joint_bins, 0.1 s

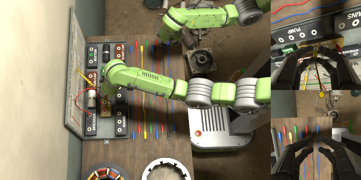R joints -12 -52 87 71 117 138 -44, 376 -182 99, 0 -17 -98, -100 0 0, 13, tips 18 -14 147, 18 14 147, -18 14 146, -18 -15 146. L joints -14 24 30 52 144 110 54, 655 50 93, 24 -7 -97, 25 97 0, 13, tips 18 15 147, 18 -14 147, -18 -9 146, -18 9 146. Torso joints 750. Base. Camera 522 465 1274, 1 -33 -94, -100 3 -2

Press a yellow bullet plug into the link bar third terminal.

128 128 128 128 128 128 128 27 128 128 128 128 128 128 128 128 128 128 128 128 128 128 127 128 129 126 129 26 128 128 128 128 128 128 128 128 128 128 128 128 128 128 128 128
